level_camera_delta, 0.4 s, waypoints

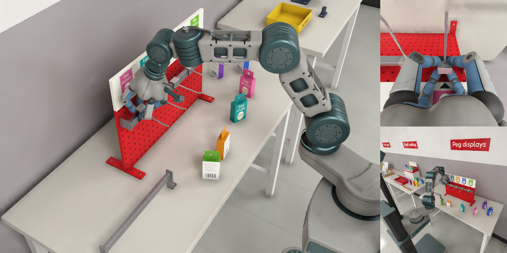R -151 819 983, -31 93 18, -93 -26 -27, 26, tips 0 -23 156, 23 0 156, 0 22 156, -21 0 155. Base. Camera 1073, 0 67 74, 100 0 0

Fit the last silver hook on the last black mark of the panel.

R498518501494500491485t500515492i477497487m501479489r521497490
